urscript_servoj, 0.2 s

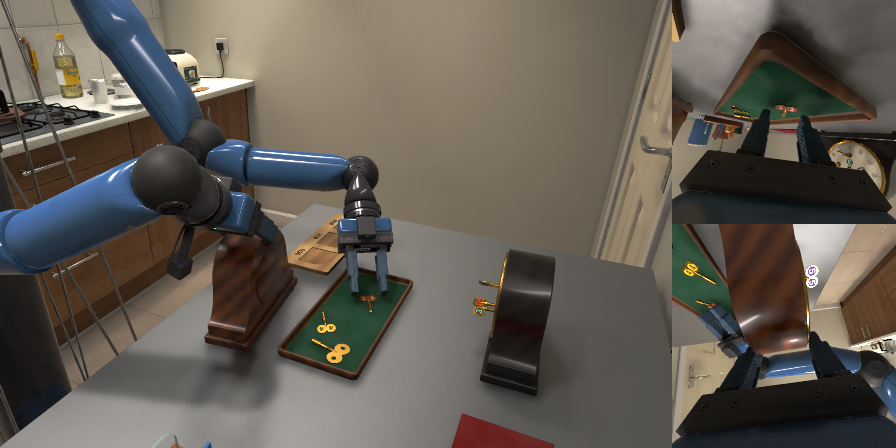R joints -17 17 99 50 -100 -65, 484 81 156, -10 76 -64, -99 -13 0, 65. L joints 15 24 65 50 -78 -82, 644 193 29, 38 -68 -63, 87 49 0, 39. Torso joints 717. Base. Camera 892 -471 493, -38 82 -44, 91 42 0
servoj([-0.2911, 0.3012, 1.7193, 0.8732, -1.7407, -1.1263]) # right
rq_move(78) # right
servoj([0.2620, 0.4151, 1.1353, 0.8759, -1.3660, -1.4253]) # left
rq_move(149) # left
set_torso([0.717])
set_base([0.000, 0.000, 0.0000])

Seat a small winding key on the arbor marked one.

servoj([-0.2912, 0.3011, 1.7133, 0.8725, -1.7402, -1.1315]) # right
rq_move(99) # right
servoj([0.2620, 0.4203, 1.1013, 0.8804, -1.3479, -1.4477]) # left
set_base([0.000, 0.000, -0.0004])
